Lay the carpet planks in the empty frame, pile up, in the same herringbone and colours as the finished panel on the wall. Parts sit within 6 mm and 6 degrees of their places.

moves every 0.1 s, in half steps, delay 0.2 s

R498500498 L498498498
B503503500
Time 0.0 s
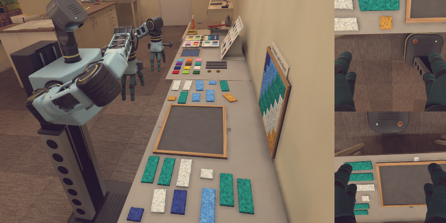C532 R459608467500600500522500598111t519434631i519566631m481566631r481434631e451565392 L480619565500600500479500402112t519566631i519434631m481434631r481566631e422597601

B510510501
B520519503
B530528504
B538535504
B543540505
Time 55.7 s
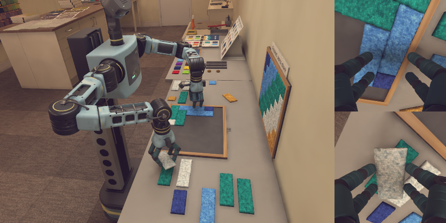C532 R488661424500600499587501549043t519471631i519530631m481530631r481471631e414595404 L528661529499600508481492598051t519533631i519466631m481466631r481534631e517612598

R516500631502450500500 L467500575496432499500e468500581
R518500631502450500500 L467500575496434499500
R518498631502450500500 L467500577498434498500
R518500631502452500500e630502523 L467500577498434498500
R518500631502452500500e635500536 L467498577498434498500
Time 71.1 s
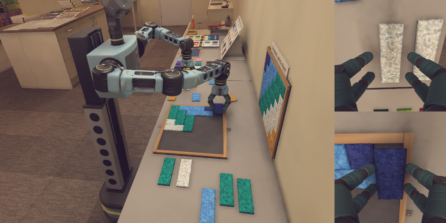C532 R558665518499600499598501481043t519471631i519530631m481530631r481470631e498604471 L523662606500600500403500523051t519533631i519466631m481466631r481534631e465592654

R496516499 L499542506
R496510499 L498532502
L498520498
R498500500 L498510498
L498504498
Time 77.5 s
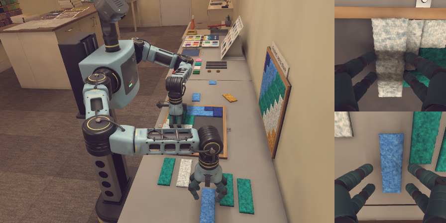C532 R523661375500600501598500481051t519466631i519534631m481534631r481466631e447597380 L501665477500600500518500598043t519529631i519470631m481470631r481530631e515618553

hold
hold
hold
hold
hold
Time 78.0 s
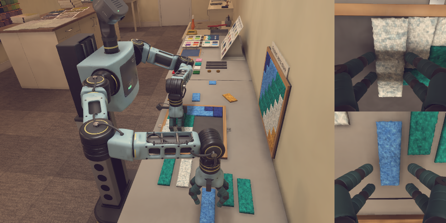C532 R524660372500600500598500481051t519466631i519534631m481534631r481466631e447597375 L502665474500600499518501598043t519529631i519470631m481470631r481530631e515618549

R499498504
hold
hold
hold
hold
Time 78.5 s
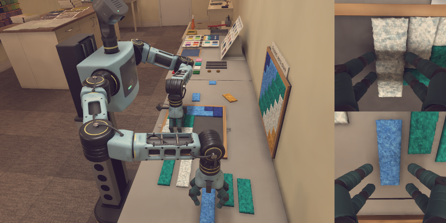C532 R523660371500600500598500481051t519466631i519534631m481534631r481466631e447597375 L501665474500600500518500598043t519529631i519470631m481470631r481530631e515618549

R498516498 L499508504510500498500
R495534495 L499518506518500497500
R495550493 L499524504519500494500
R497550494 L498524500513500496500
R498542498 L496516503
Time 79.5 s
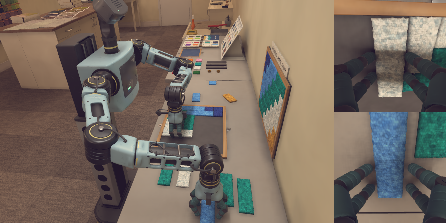C532 R523672370500600500598500481051t519466631i519534631m481534631r481466631e448601376 L501670474502599511518489598043t519529631i519470631m481470631r481530631e514618544

hold
Rt500505500i500495500m500495500r500505500 Lt500498500i500505499m500504499r500496499
Lt500499500i500502500m500501500r500499500
Rt500505500i500495500m500495500r500505500 Lt500501500i500499500m500499500r500501500
Rt500502500 Lt500503500i500497500m500497500r500503500
Rt500504499i500493499m500493499r500506499 Lt500503500i500497500m500497500r500503500
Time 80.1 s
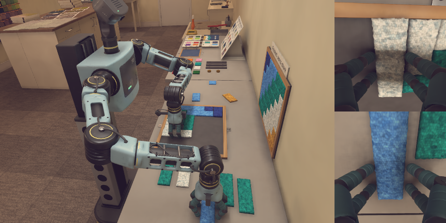C532 R523673370500600500598500481048t519468631i519532631m481533631r481468631e448601376 L501670474502599511518489598044t519530631i519470631m481470631r481530631e513618544

hold
Lt500502500i500498500m500498500
Ri500494499 Lr500501500
R498496500
R498480500 L499498506r500501500
R499460506500498500500 L500498510
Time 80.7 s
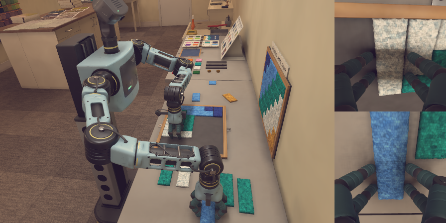C532 R523673370500600500598500481043t519471631i519530631m481530631r481471631e448601376 L501670474502599511518489598051t519534631i519466631m481467631r481533631e513618544

R503448526500488500500 L499498508
R507448552500478500500 L498496502
R513458583500468500500 L498480500
R519466606500462500500 L502462502500498500500e509470496
R522478620500460500500 L516452519500484500500e517456515
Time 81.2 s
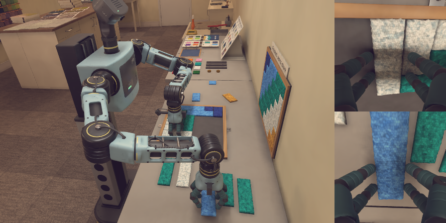C532 R524664375500600500599500489043t519471631i519530631m481530631r481471631e448599375 L501670475502599511518489598051t519534631i519466631m481466631r481534631e514618545

R523490624500460500500 L535454538498466500500e522450543
R523498624500460500500e550500519 L558470563496450501500e521456571
R523498624500460500500 L576484580496442501500e514468589
R522496622502460500500 L586494590498440500500e504486599
R520498622502460500500 L588498594498438500500e495496596
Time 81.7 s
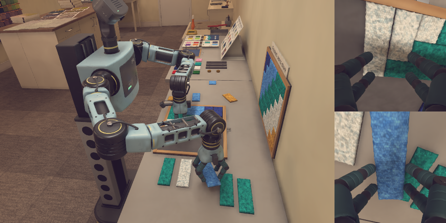C532 R529661401500600499598500520043t519471631i519530631m481530631r481471631e455599378 L508661482500600509497491600051t519534631i519466631m481466631r481534631e517610551

R520498622502460500500 L588500594498438498500
R520498622500460500500 L588500594498438498500
R523498624500460500500 L588498594497438496500
R523498624500460500500 L588500594497438496500
R523498624502460500500 L588500594499438496500
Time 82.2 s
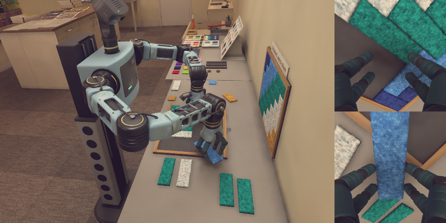C532 R535661428500600499587500549043t519471631i519530631m481530631r481471631e469600386 L528661502496600506451493587051t519534631i519466631m481466631r481534631e516608573

R520498622502462500500e564500570 L588500592500438498500
R520500620502462500500 L588498592499438496500
R520498620502460500500 L586498592499438496500
R522498620502460500500 L586498592499438496500
R522498622500460498500 L586498592499438496500
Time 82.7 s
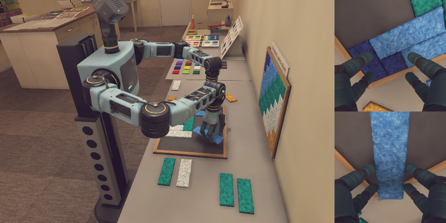C532 R540661456500600500568501573043t519471631i519530631m481530631r481471631e484601401 L549661523495600502416495554051t519534631i519466631m481466631r481534631e512607587

R522500620500460498500 L588498590499438494500
R520500620502460498500e538496609 L588498590501438494500
R520502620502460500500 L588496590501438496500
R521504616502460498500 L583494586501440496500
R518514600502464498500 L573492574501444496500
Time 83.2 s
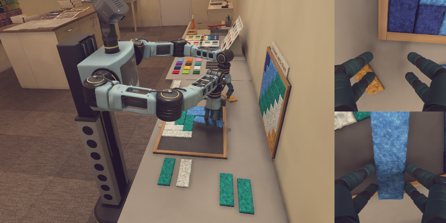C532 R545661483499600500542501591043t519471631i519530631m481530631r481471631e495601423 L569661544497600499400497508051t519534631i519466631m481466631r481534631e509606591

R514522579502468498500 L557494557503450495500
R506518546502480498500 L532496533503468495500
hold
L500496500502496498500
hold
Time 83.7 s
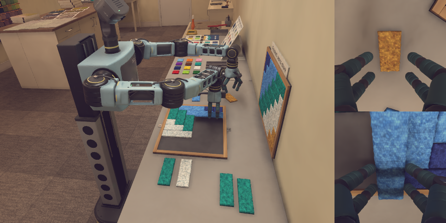C532 R549665502499600500520500598043t519471631i519530631m481530631r481471631e497603445 L582661558499600499404499472051t519534631i519466631m481466631r481534631e511605588

L497498496
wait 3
R497498496 L497496496
R497498494 L497496494
L497496494
L495496495
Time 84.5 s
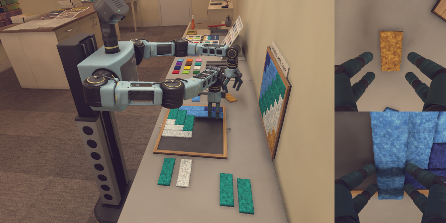C532 R549665502500600500519500598043t519471631i519530631m481530631r481471631e497603445 L582660558500600500405500470051t519534631i519466631m481466631r481534631e512605588

hold
hold
hold
R495508495510498498500 L498518498
R494518491518498497500 L498536498
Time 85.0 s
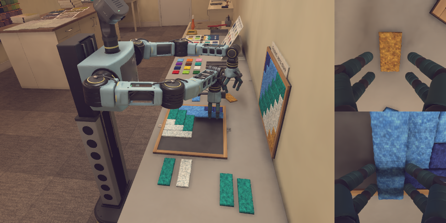C532 R549665502500600500519500598043t519471631i519530631m481530631r481471631e497603445 L582660557500600500405500470051t519534631i519466631m481466631r481534631e512605588

R494524489520500496500 L497550496
R497524492514500497500 L497550496
R497518496 L498542498500502498500
R496510499 L496532501
R496504499 L496520501
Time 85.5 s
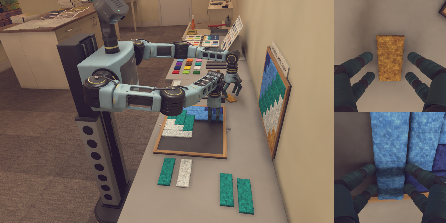C532 R549669501502599510518490598043t519471631i519530631m481530631r481471631e497606438 L582669557499600500405499470051t519534631i519466631m481466631r481534631e512608586

L498512498
hold
hold
hold
hold
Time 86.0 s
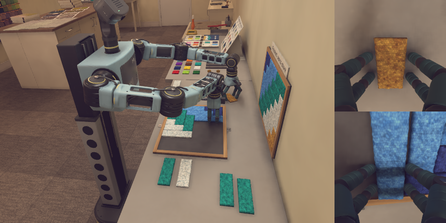C532 R549670501502599511518489598043t519471631i519530631m481530631r481471631e497607437 L582673557500600500404500471051t519534631i519466631m481466631r481534631e511610586

Rt500501500i500497499m500497499r500503499 Lt500495500i500505500m500505500r500495500
Rt500499500i500499500m500499500r500499500
Rt500498500i500502500m500502500r500498500 Li500505500m500505500
Rt500497500i500504500m500504500r500497500 Lt500499500
Lt500496500i500507499m500506499r500494499
Rt500498500r500497500
Ri500501500r500498500 Lt500495499i500507499m500507499r500493499
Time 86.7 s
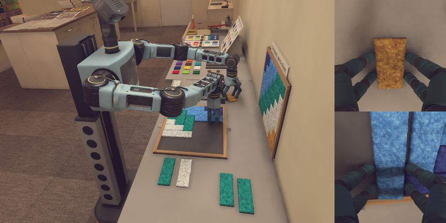C532 R549670501502599511518489598047t519469631i519532631m481532631r481469631e497607437 L582673557500600500404500471045t519530631i519469631m481470631r481531631e511610586

hold
R499498504 L496488499
R500498512 L496470499
R501498514 L488454490500502500500e501478508
L473448472500504500500
R498488500t500499500 L450452450500508500500
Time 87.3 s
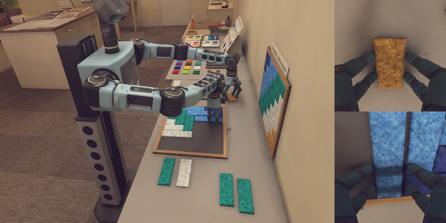C532 R549670502502599511518489598051t519467631i519534631m481534631r481466631e497607439 L582671557500600500404500471043t519529631i519470631m481470631r481530631e511610586

R497470496 L430460427500510500500
R497454484500508500500 L415472414500512502500
R495450462500520500500e503472463 L410484409500512502500
R494460434498532500500 L408494407500512502500
R493478406498542500500 L408498407500512502500
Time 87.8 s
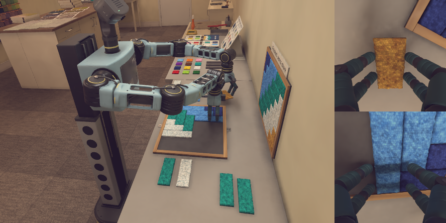C532 R549667503502599511518489598051t519466631i519534631m481534631r481466631e497605439 L574662548501600500403501476043t519529631i519470631m481470631r481530631e509607591

R492492390496546503500 L407498405498512502500e509504482
R491498382496548503500 L407498405498512502500
R490500380496548503500 L409498405498514500500
R490500380496548503500 L408500407500514500500
R490500380496546503500 L410500407500512502500
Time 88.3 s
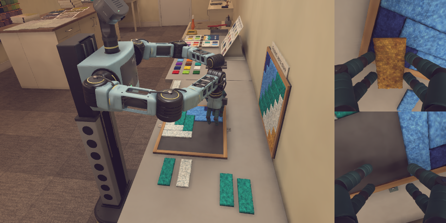C532 R548661482505600508548491587052t519466631i519534631m481534631r481466631e494602421 L552661525500600500401500486043t519529631i519470631m481470631r481530631e510608590

R490500380496546503500e460494428 L408500407498512502500
R492498379496546503500e460492434 L410500407498512502500
R493498381499548504500e461492442 L410498409498512500500
R491498382499548504500 L410498409500512500500
R491500382499548504500 L408498411500512500500
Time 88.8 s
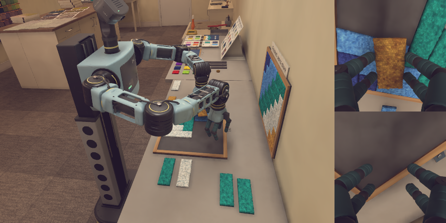C532 R546661455505600504576493564052t519466631i519534631m481534631r481466631e486602403 L532661505500600500400500496043t519529631i519470631m481470631r481530631e514611579

R491500382496548503500 L410500409498512500500
R493498383496548503500 L410498411498512500500
R493496383496548503500 L410498411498514502500e498506403
R493496383499546504500 L410498411500514502500e494502399
R491496384499546504500 L410500411498512500500e486502399
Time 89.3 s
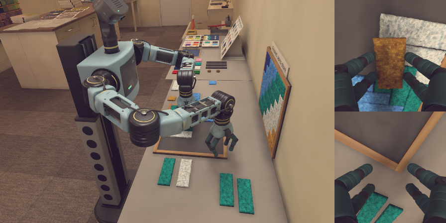C532 R545661431504600502594496535052t519466631i519534631m481534631r481466631e476601391 L514661486501600500400501504043t519529631i519470631m481470631r481530631e516614560

R491496382499546504500 L410504411498512500500e477504398
R492494392498546502500 L418510419498512500500
R494494412498542502500 L431520433498512500500
R495494442498532502500 L453522456
R497496472498518500500 L476514478498504500500
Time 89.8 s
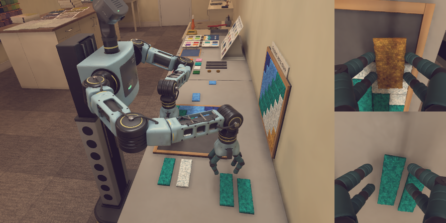C532 R543661402501600501600499496052t519466631i519534631m481534631r481466631e468600385 L492662464500600501401500515043t519529631i519470631m481470631r481530631e513615536

hold
L498500502
R498498502
hold
hold
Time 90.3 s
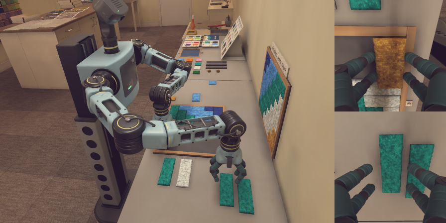C532 R543660394500600500598500481052t519466631i519534631m481534631r481466631e467600384 L486665457500600500402500518043t519529631i519470631m481470631r481530631e510616530

hold
R499498506 L499500506
hold
hold
hold
R498498502 L498498502
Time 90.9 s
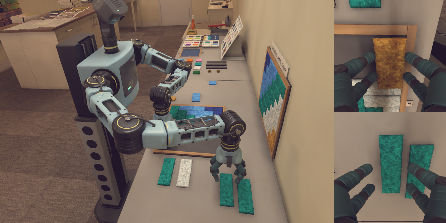C532 R543660394500600500598500482052t519466631i519534631m481534631r481466631e467600384 L486665458500600500402500518043t519529631i519470631m481470631r481530631e510616531

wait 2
R498512498 L501508504501500506500
R497530494e507502503 L501518504502500512500
R496546491e505510503 L501524504503500514500
R496550491 L501524504502500510500
R497544494 L498518502
R496534499 L498512502
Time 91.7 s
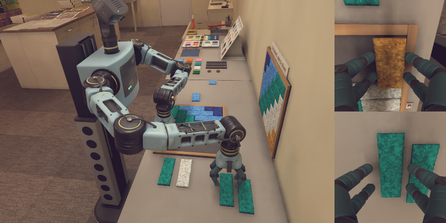C532 R543666393500600500598500482052t519466631i519534631m481534631r481466631e467601384 L487668458494600501402493518043t519529631i519470631m481470631r481530631e510618531

R498522500
R498512500
R498506502 L498500502
hold
hold
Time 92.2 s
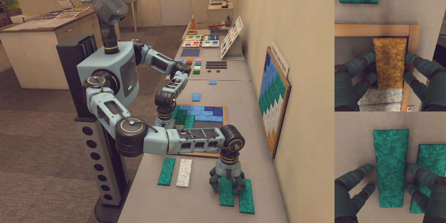C532 R543672392500600500598500482052t519466631i519534631m481534631r481466631e467604385 L487670458492600502402492518043t519529631i519470631m481470631r481530631e509620532

hold
Rt500503500i500497500m500496500r500503500 Lt500497500i500506499m500506499r500495499
Rt500505500i500495500m500495500r500505500 Lt500499500i500503500m500502500r500498500
Lt500501500i500499500m500499500r500501500
Rt500501500i500498500m500498500r500502500 Lt500503500i500497500m500497500r500503500
Rt500504500i500494499m500493499r500506499 Lt500503500i500496500m500496500r500504500
Ri500493499r500506499 Lm500497500r500503500
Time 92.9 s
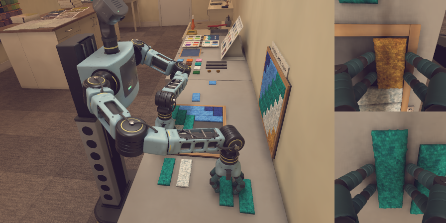C532 R543673392500600500598500482045t519469631i519531631m481531631r481469631e467604385 L487670458492600502402492518044t519530631i519469631m481470631r481531631e509620532

Rt500505500i500493499m500493499r500507499 Lt500502500i500498500
Rt500504499
R498496502
R498482502 L492500503
R498464502 L487500504
R496450513
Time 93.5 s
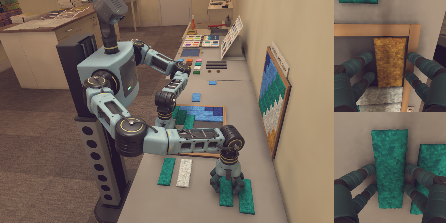C532 R543673392500600500598500482043t519470631i519530631m481530631r481470631e467604385 L487670458492600502402492518051t519533631i519466631m481466631r481534631e509620532

R491448530 L494496503
R489454553 L500482502
R487464572 L502464502
R486478582 L508452519
R485488584e509494506 L518450543
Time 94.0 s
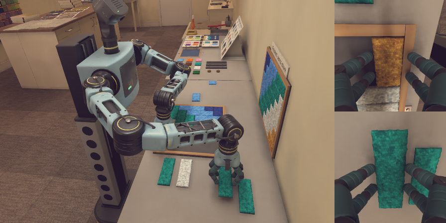C532 R542664397500600500598500482043t519470631i519530631m481530631r481470631e466601384 L485669459492600502402492518052t519533631i519466631m481466631r481534631e509620532

R485494584 L532466575
R483498584 L543482600500498498500
R483498584 L549494613e525496615
R483498584 L550498619500498498500e516494623
R485498584 L551500621502498498500e507490625
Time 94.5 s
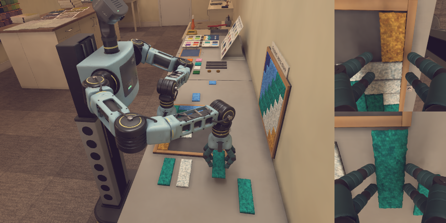C532 R539661415500600500598499482043t519470631i519530631m481530631r481470631e468600385 L490661469493600501402493518052t519534631i519466631m481466631r481534631e514617542

R485498582 L551500621e497488627
R485498584 L551500621502498498500
R483498584 L551500621
R483498582 L551500621502498498500
R485500582 L551500621
